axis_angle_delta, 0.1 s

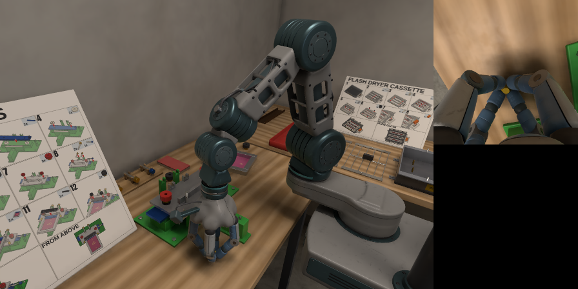R 340 281 25, -9 8 -99, 42 -90 -11, 11, tips 0 -14 157, 15 0 157, 0 16 157, -15 0 157. Base. Camera 78 683 551, 50 -75 -44, -82 -57 5

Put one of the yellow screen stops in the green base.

position: 0.0 0.0 -0.3; rotation: 0.78 -0.56 -0.28 0.1; gripper: 0.0; thumb: 0.0 0.9 -0.4; index: -1.6 0.1 -0.8; middle: 0.0 -1.6 -0.9; ring: 1.5 0.1 -0.8
base: 0.0 0.0 0.0
